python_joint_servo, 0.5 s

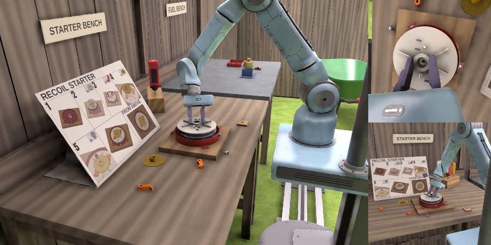R joints -16 31 -5 114 31 64 27, 465 202 932, -22 54 -81, 93 37 0, 32. Torso joints 489. Base. Camera 143 1108 1351, 33 -85 -41, -94 -35 -3
arm.servo_j([-0.278, 0.535, -0.082, 1.991, 0.546, 1.111, 0.469])
arm.gripper.move(0.032)
torso.move(0.489)
base.move(0.000, 0.000, 0.000)

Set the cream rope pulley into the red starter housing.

arm.servo_j([-0.274, 0.555, -0.077, 1.999, 0.565, 1.092, 0.453])
arm.gripper.move(0.000)
